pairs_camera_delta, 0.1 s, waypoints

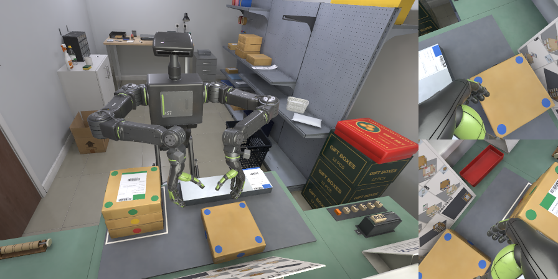R -64 200 750, 64 68 36, -73 69 0, 80, tips 15 -1 124, 21 94 125, 4 95 126, -12 95 121, -27 96 107. L 71 211 835, -53 85 1, -75 -46 -47, 80, tips 15 1 124, 21 -94 125, 4 -94 126, -12 -95 122, -28 -96 107. Base. Camera 1612, 6 -82 -57

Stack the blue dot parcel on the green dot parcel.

R: position x=+43 y=+55 z=+17 rotation rx=-3.8 ry=+1.1 rz=-1.0 grip=+1 thumb thumb_x=+0 thumb_y=+0 thumb_z=+0 index index_x=+1 index_y=+0 index_z=+1 middle middle_x=+0 middle_y=+0 middle_z=-1 ring ring_x=-1 ring_y=+0 ring_z=+0 little little_x=+0 little_y=+0 little_z=+0 | L: position x=+72 y=+41 z=-4 rotation rx=-4.5 ry=+5.7 rz=+2.7 grip=-1 thumb thumb_x=+0 thumb_y=+0 thumb_z=+0 index index_x=+0 index_y=+0 index_z=+0 middle middle_x=+0 middle_y=+0 middle_z=+0 ring ring_x=+0 ring_y=+1 ring_z=+0 little little_x=+0 little_y=+0 little_z=+0 | base forward=+0 left=+0 turn_left=+0.0
